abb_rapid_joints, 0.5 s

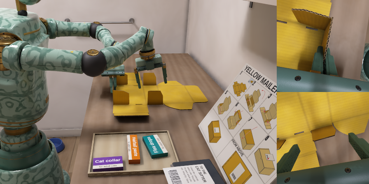R joints 95 13 -74 66 107 -115 -1, 646 -85 111, 18 -1 -98, 98 -2 18, 107. L joints 96 28 -95 105 108 -64 1, 471 -16 50, -1 -49 -87, -100 3 -1, 3. Torso joints 241. Base. Camera 473 -1164 542, 9 91 -40, 100 -10 1
T_ROB_R: MoveAbsJ [95.3,12.9,-73.8,65.7,107.4,-115.4,-1.0], vmax, fine, tool0;
T_ROB_R: g_MoveTo 107.0;
T_ROB_L: MoveAbsJ [96.3,27.6,-95.4,104.8,107.9,-64.2,0.8], vmax, fine, tool0;
T_ROB_L: g_MoveTo 2.7;
Set_torso [241.4];
Set_base [0.0,0.0,0.0];

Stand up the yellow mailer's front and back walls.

T_ROB_R: MoveAbsJ [88.1,12.4,-74.6,63.6,97.0,-106.5,-6.1], vmax, fine, tool0;
T_ROB_L: MoveAbsJ [96.3,27.5,-95.4,104.6,108.4,-64.4,0.7], vmax, fine, tool0;
T_ROB_L: g_MoveTo 0.0;
Set_base [0.0,-0.2,0.0];
